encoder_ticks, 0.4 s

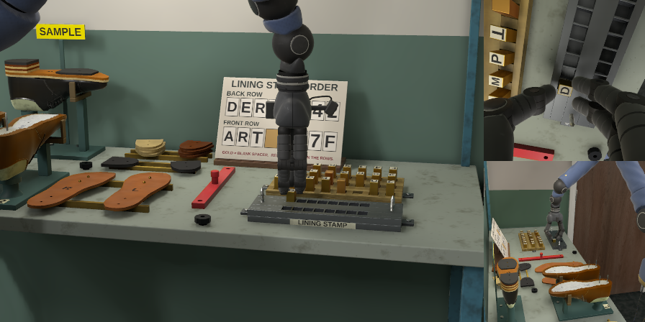R joints 2 134 -42 117 -37 24 -70, 407 -766 865, 1 0 -100, -100 -3 -1, 21, tips 0 -23 177, 15 19 178, -15 22 179. Torso joints 531. Base. Camera -1084 -784 1294, 96 7 -25, 7 -100 -1
2070,3576,1570,3381,1625,2320,1247,21,0,-23,177,15,19,178,-15,22,179,531,0,0,2048

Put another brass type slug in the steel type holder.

2072,3549,1610,3319,1559,2352,1499,24,0,-23,177,15,22,178,-15,23,179,531,0,0,2048
